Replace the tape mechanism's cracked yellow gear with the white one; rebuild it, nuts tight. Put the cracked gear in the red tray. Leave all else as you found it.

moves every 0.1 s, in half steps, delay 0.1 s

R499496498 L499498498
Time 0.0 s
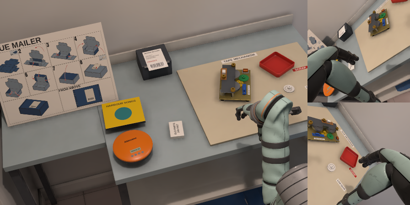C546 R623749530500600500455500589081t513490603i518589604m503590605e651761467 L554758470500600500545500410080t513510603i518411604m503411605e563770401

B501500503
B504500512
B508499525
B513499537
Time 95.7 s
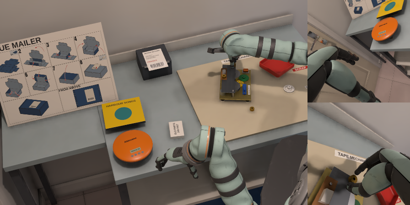C546 R556790577500600500537500593011t513523604i513556605m505537562e619749533 L499758434500600500592500460080t513510603i518411604m503411605e549770387

Rt500504500i500496500
R499496498500496500500t500499500i500496500
R499496498500494500500
R501496497500480500500t500503499i500498499e522482514
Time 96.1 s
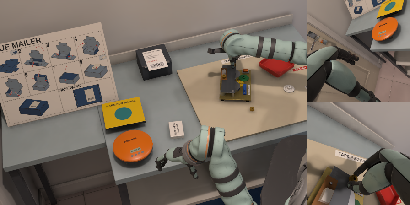C546 R556790577500600500535500594006t513526605i513552605m505536562e620749534 L499758434500600500592500460080t513510603i518411604m503411605e549770387

R501496496500460500500t501508498i501494498m500500498
R501496496500434500500t501512497i502490497m500500497
R503496495500410500500i502490497
R503496497500398500500m500500497
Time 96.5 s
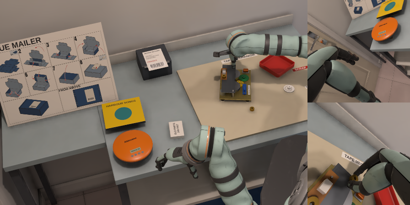C546 R556790577500600500505500600004t513527604i513551605m506537561e628743537 L499758434500600500592500460080t513510603i518411604m503411605e549770387

R503496497498394501500i502489496m500500497
R503496497498394501500i501489496e544412525
R503498495498396501500i501489497m500500497
R503496495498404501500
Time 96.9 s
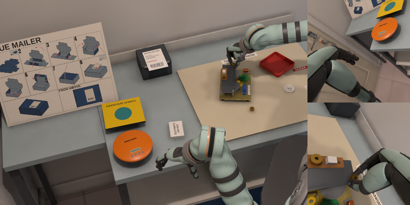C546 R556790577501600500433501574003t514529604i513552605m506537558e641726543 L499758434500600500592500460080t513510603i518411604m503411605e549770387

R504494501499418503500
R504494505501426502500t500506498i502488496m500500498
R501494504500418500500
R500496500498402501500
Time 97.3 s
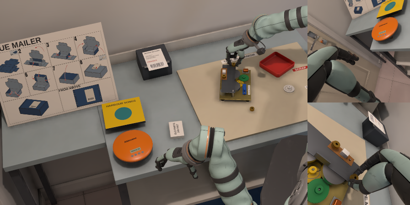C546 R556790577501600501402501518002t515530604i513552606m506537555e639715547 L499758434500600500592500460080t513510603i518411604m503411605e549770387

R499496498498394501500t497507498m500501498
R499494498498394501500
R499494496498404501500
R499494496500420500500
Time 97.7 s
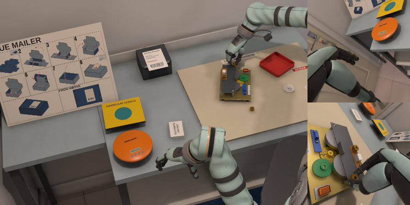C546 R556790578500600501416501445003t514530604i513552605m506538553e627727546 L499758434500600500592500460080t513510603i518411604m503411605e549770387

R499494496500440500500
R499494496499458498500
R499494496499476498500
hold
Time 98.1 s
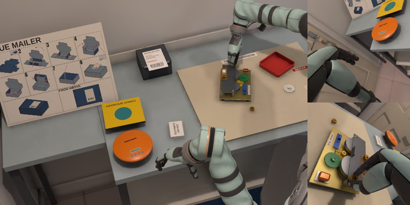C546 R556790577500600500450500413003t513529604i513551605m506538553e612728547 L499758434500600500592500460080t513510603i518411604m503411605e549770387

hold
R501494496502502499500t499507498
R501494496502510499500t500503499i501495499
R499496496500528500500t500501500i500501500
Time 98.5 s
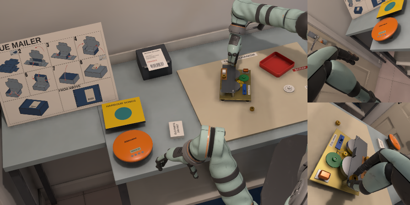C546 R556790577500600501453501412004t513528604i513551605m506538553e611728547 L499758434500600500592500460080t513510603i518411604m503411605e549770387

R501496497501550502500t500499500
R504496499501576502500t500499500i500503500
R504496499498596501500t500499500i500503500
R503496497499604503500t500497500i500503500e591466495
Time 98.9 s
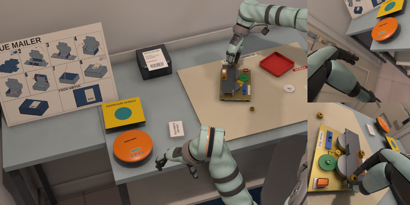C546 R556790577501600501424501435007t513526605i513553605m506538553e623728547 L499758434500600500592500460080t513510603i518411604m503411605e549770387

R503496497501604502500
R503496497501592502500m500499504
R501498496501580502500t500498500m500500505
R500498494501574502500m500500505e513474502
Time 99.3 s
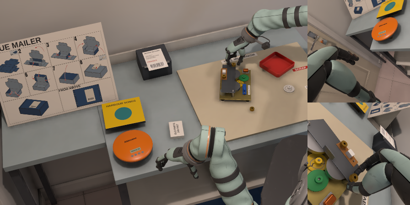C546 R557790577501600500400501505011t513524605i513556605m506537553e638717547 L499758434500600500592500460080t513510603i518411604m503411605e549770387

R497496492499576503500m500500505e522534484
R499496496501580502500e519570475
R503494501503590501500m500499503
R503496501503600501500m499500502
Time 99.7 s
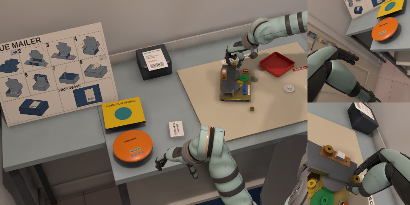C546 R556790576501600499419501558011t513522605i513556605m506537560e642721544 L499758434500600500592500460080t513510603i518411604m503411605e549770387

R499496503503606501500
R498496501502608499500m500500501
R500496500501598497500m500500501
R500496500501584497500
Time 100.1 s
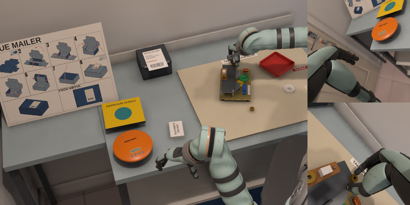C546 R556790577499600500483500599012t513522605i513556605m505537561e634738539 L499758434500600500592500460080t513510603i518411604m503411605e549770387

R499498498501564497500
R501498497501544497500
R503498497499526498500
hold
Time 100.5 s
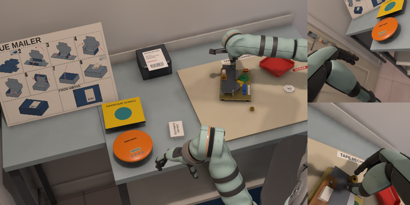C546 R556790578500600501532500595012t513522605i513556605m505537562e621748535 L499758434500600500592500460080t513510603i518411604m503411605e549770387

hold
hold
Rt500506500i500495500
hold
R501496497500498500500i500494500
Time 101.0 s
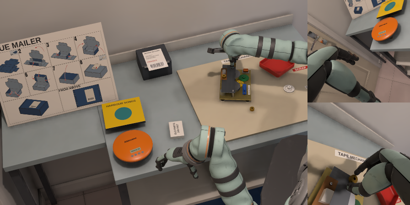C546 R556790577500600500537500593010t513523605i513556606m505537562e619749534 L499758434500600500592500460080t513510603i518411604m503411605e549770387

R501496497500496500500t500501500i500494500
R501496497500494500500t500502499i500498499
R501496497500490500500t500506498i501495498
R501496496500472500500t501511497i502491497m500500497
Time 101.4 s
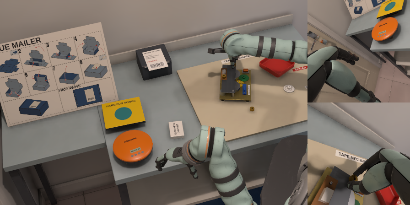C546 R556790577500600500534500594005t513526605i513551606m505537562e620748534 L499758434500600500592500460080t513510603i518411604m503411605e549770387

R501496496502452499500t501513496i502489496e547462522
R501494496500426500500
R501494496498406501500t500511497m500500497
R503496497500398500500
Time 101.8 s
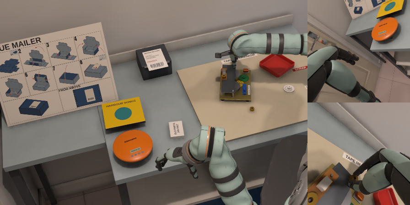C546 R556790577501600500499500600003t513528604i513551605m505537560e630741538 L499758434500600500592500460080t513510603i518411604m503411605e549770387

R503496495500396500500m500500497
R503496495498394501500
R503496495496396501500t501509497m500500498
R503496497499408503500e490422527
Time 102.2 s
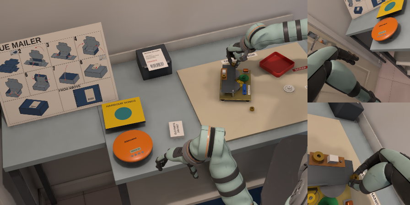C546 R556790577501600500428501569002t512530604i513553606m505537557e641724543 L499758434500600500592500460080t513510603i518411604m503411605e549770387

R503494501501422502500t503507498i502487496m500500498
R501494504500424500500e487528498
R501496502500412500500
R501496497498400501500t499509497i502487496m500501498
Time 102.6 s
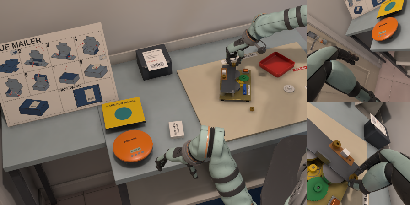C546 R556790577501600501401501513003t514529604i513552605m505537555e639717546 L499758434500600500592500460080t513510603i518411604m503411605e549770387

R501496496498394501500
R499496496500398500500
R499494496500412500500
R501494496502432499500
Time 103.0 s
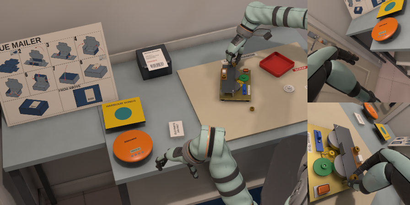C546 R556790577500600500420500440003t513529604i513551605m505538553e625728546 L499758434500600500592500460080t513510603i518411604m503411605e549770387

R501496496501452497500
R501496496501470497500
R501494496502486499500
hold
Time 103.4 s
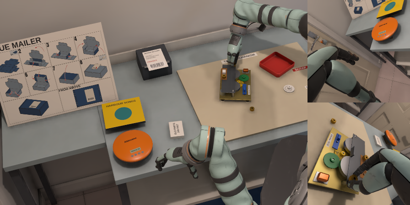C546 R556790577499600500448500414004t513527605i513550605m505538553e613728547 L499758434500600500592500460080t513510603i518411604m503411605e549770387

Rt500512496i501490496
hold
Rt500508498i501494498
R501496497500504500500t500502500i500498500
R501496497500512500500t500499500i500501500
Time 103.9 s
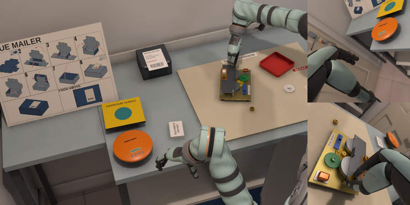C546 R556790577500600501450500413004t513527605i513550605m505538553e612728547 L499758434500600500592500460080t513510603i518411604m503411605e549770387

R501496497500532500500t500499500i500501500
R502496499500556500500t500498500i500502500
R504496501500580500500t500498500i500503500
R506496498500596500500t500496500i500504500
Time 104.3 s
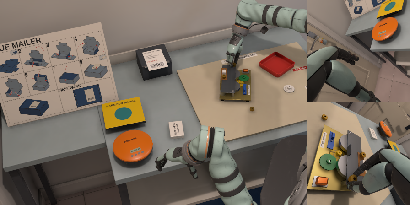C546 R556790577500600501430501428007t513525605i513552605m505538553e620728547 L499758434500600500592500460080t513510603i518411604m503411605e549770387

R505496496501604502500i500504500
R503496497503602501500
R501496497501590502500i500501500m500500501
R501496496501580502500m500499505
